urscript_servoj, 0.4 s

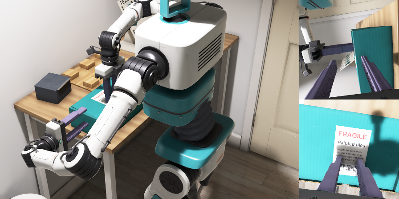R joints 86 7 -95 107 -96 86 -78, 325 39 107, 0 0 -100, -2 -100 0, 35. L joints 1 60 -28 87 -27 80 -26, 330 209 113, -1 -100 0, 0 0 -100, 58. Torso joints 369. Base. Camera -590 1180 1106, 44 -69 -57, -84 -54 0
servoj([1.5021, 0.1224, -1.6638, 1.8716, -1.6699, 1.4939, -1.3660]) # right
rq_move(186) # right
servoj([0.0109, 1.0526, -0.4946, 1.5170, -0.4650, 1.3930, -0.4505]) # left
rq_move(140) # left
set_torso([0.369])
set_base([0.000, 0.000, 0.0000])

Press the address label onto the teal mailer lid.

servoj([1.4976, 0.1214, -1.6680, 1.8684, -1.6739, 1.4908, -1.3670]) # right
